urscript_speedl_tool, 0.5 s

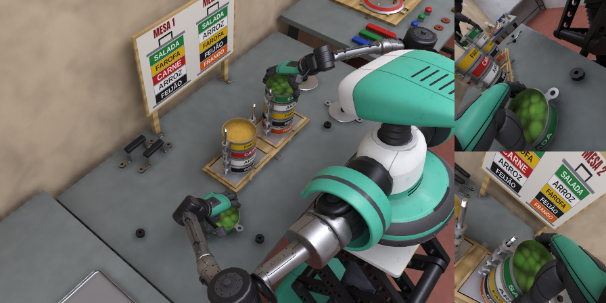R 185 1011 1122, -6 100 7, -77 -9 64, 96, tips 15 -10 122, 21 113 119, 4 110 123, -12 108 121, -28 105 101. L -11 1180 721, 6 100 7, -65 9 -76, 96, tips 15 25 116, 21 -116 118, 4 -116 120, -13 -117 116, -28 -109 99. Base. Camera 1201, 0 76 65, 100 0 0

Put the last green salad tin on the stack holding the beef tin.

speedl(in_tool([0.000, 0.000, 0.006, 0.00, 0.00, 0.00]), a=5) # right
rq_move(11) # right
set_thumb([0.002, 0.000, 0.001]) # right
set_index([0.000, 0.000, 0.000]) # right
set_middle([-0.001, -0.001, 0.002]) # right
set_ring([0.000, -0.002, 0.001]) # right
set_little([0.000, 0.000, 0.000]) # right
speedl(in_tool([0.000, -0.001, 0.000, 0.00, 0.00, 0.00]), a=5) # left
rq_move(0) # left
set_thumb([0.000, -0.013, 0.008]) # left
set_index([0.000, -0.002, -0.001]) # left
set_middle([0.002, 0.005, 0.003]) # left
set_ring([0.000, 0.015, 0.010]) # left
set_little([0.000, 0.015, 0.009]) # left
set_base([0.000, 0.000, 0.000])
